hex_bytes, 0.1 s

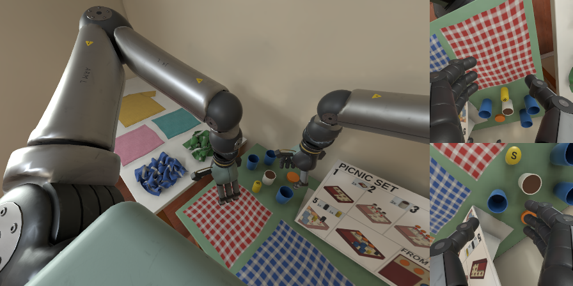R 287 496 314, 0 100 1, -1 -1 100, 69, tips 0 -44 145, 23 42 147, 0 42 147, -23 42 147. L 24 480 259, -1 100 0, -33 0 94, 73, tips 0 46 145, 23 -44 147, 0 -45 147, -23 -45 147. Base. Head 32 46. Camera 682, 0 72 70, 100 0 0

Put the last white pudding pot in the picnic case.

8468C485D8007FF8AB7578008008008008008008008008008008008008008008008008008006A4800800800800800800800800800800800800800800800800800
